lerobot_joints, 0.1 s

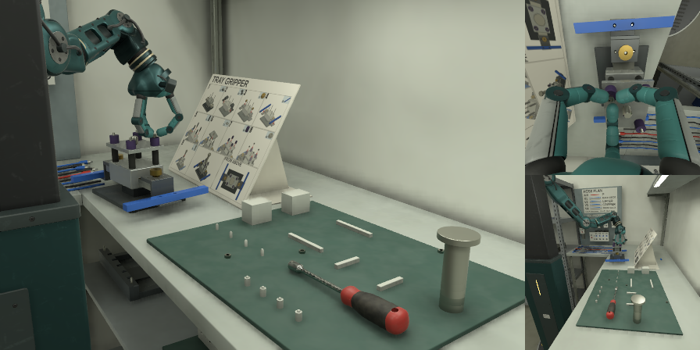R joints 45 32 72 -36 -88 -117, 385 -400 149, 0 1 -100, 40 92 1, 14, tips 0 -15 136, 13 7 136, -14 8 137. Torso joints 842. Base. Camera -711 -10 361, 82 -51 -26, -53 -85 0
{"j1.pos": 45.5, "j2.pos": 32.4, "j3.pos": 72.3, "j4.pos": -36.2, "j5.pos": -88.2, "j6.pos": -116.5, "grip.pos": 9, "thumb_x.pos": 0.0, "thumb_y.pos": -15.1, "thumb_z.pos": 136.3, "index_x.pos": 12.6, "index_y.pos": 7.3, "index_z.pos": 136.4, "middle_x.pos": -13.8, "middle_y.pos": 7.9, "middle_z.pos": 137.1, "t1.pos": 842.4, "forward.pos": 0.0, "left.pos": 0.0, "turn_left.pos": 0.0}

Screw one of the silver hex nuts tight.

{"j1.pos": 48.2, "j2.pos": 27.1, "j3.pos": 81.6, "j4.pos": -22.5, "j5.pos": -75.9, "j6.pos": -145.1, "grip.pos": 9, "thumb_x.pos": 0.0, "thumb_y.pos": -14.5, "thumb_z.pos": 136.3, "index_x.pos": 12.6, "index_y.pos": 7.6, "index_z.pos": 136.3, "middle_x.pos": -12.7, "middle_y.pos": 7.9, "middle_z.pos": 136.1, "t1.pos": 842.4, "forward.pos": 0.1, "left.pos": 0.0, "turn_left.pos": 0.0}
